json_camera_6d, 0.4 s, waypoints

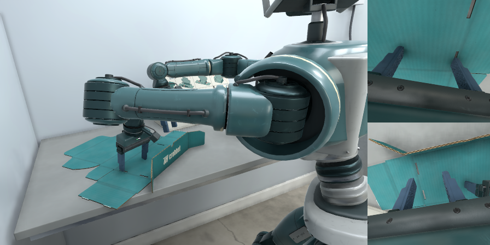R -51 15 931, 21 95 24, -46 31 -83, 50. L -178 138 875, -10 88 46, -65 29 -70, 89. Base. Camera 421, -7 -94 -33
{"right": {"position": [-0.051, 0.015, 0.931], "rotation": [0.862, -0.066, -0.503, -0.461, 0.315, -0.830], "gripper": 0.050}, "left": {"position": [-0.178, 0.138, 0.875], "rotation": [0.754, 0.372, -0.542, -0.649, 0.293, -0.702], "gripper": 0.089}, "base": [0.000, 0.000, 0.000]}

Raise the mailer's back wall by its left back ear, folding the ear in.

{"right": {"position": [-0.026, 0.095, 0.947], "rotation": [0.861, -0.071, -0.504, -0.460, 0.316, -0.830], "gripper": 0.050}, "left": {"position": [-0.175, 0.156, 0.876], "rotation": [0.754, 0.352, -0.554, -0.652, 0.300, -0.696], "gripper": 0.090}, "base": [0.000, 0.000, 0.000]}
